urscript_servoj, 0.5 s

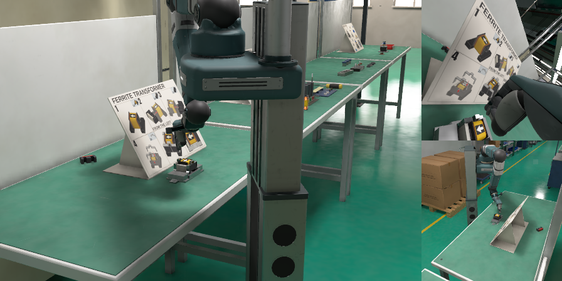R joints 77 79 132 -87 -1, 153 -351 97, 6 -32 -95, 22 -92 33, 0, tips 22 45 81, 17 49 125, 6 44 74. Torso joints 871. Base. Camera 199 1345 608, -9 -96 -28, -100 9 0
servoj([1.3518, 1.3816, 2.3060, -1.5238, -0.0179])
rq_move(255)
set_thumb([0.022, 0.045, 0.081])
set_index([0.017, 0.049, 0.125])
set_middle([0.006, 0.044, 0.074])
set_torso([0.871])
set_base([0.000, 0.000, 0.0000])

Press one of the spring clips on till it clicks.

servoj([1.3478, 1.4184, 2.2704, -1.5227, -0.0258])
set_thumb([0.021, 0.044, 0.080])
set_index([0.017, 0.048, 0.125])
set_middle([0.006, 0.043, 0.075])
set_base([0.000, 0.000, 0.0003])
